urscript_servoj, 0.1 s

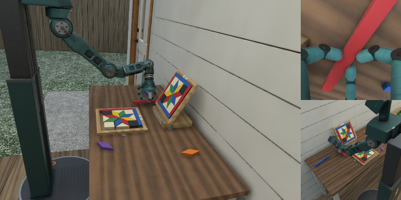R joints -7 40 62 -41 -106 -89, 582 -5 846, 0 0 -100, 7 100 0, 25, tips 0 -24 136, 17 10 135, -17 10 135. Torso joints 662. Base. Camera 170 -1185 1431, 31 85 -42, 95 -30 9
servoj([-0.1276, 0.7018, 1.0743, -0.7133, -1.8554, -1.5540])
rq_move(211)
set_thumb([0.000, -0.024, 0.136])
set_index([0.017, 0.010, 0.135])
set_middle([-0.017, 0.010, 0.135])
set_torso([0.662])
set_base([0.000, 0.000, 0.0000])

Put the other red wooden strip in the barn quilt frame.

servoj([-0.1262, 0.5734, 1.3994, -0.7652, -1.9585, -1.7424])
rq_move(237)
set_thumb([0.000, -0.018, 0.134])
set_index([0.015, 0.008, 0.134])
set_middle([-0.013, 0.007, 0.133])
set_base([0.000, 0.000, 0.0004])
